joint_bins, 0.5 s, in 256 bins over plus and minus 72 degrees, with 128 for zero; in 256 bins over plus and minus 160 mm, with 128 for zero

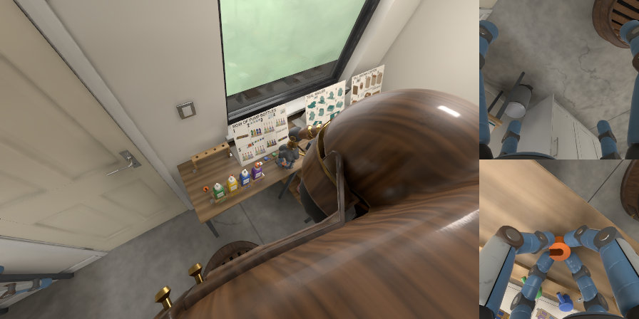R joints 91 83 -134 99 72 -49 -58, 407 -628 829, 0 0 -100, 24 97 0, 27, tips 0 -22 178, 23 0 179, 0 24 178, -23 0 179. L joints -75 -66 103 137 82 -115 117, 366 514 1194, 0 0 -100, 0 -100 0, 195, tips 0 110 179, 110 0 179, 0 -110 179, -110 0 179. Torso joints 498. Base. Head -35 55. Camera 93 -42 1731, 47 -33 -82, -57 -82 0

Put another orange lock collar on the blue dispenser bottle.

133 139 141 154 129 113 183 15 128 128 128 128 128 128 128 128 128 128 128 128 128 128 128 128 128 128 128 255 128 128 128 128 128 128 128 128 128 128 128 128 127 128 128 128 128 128
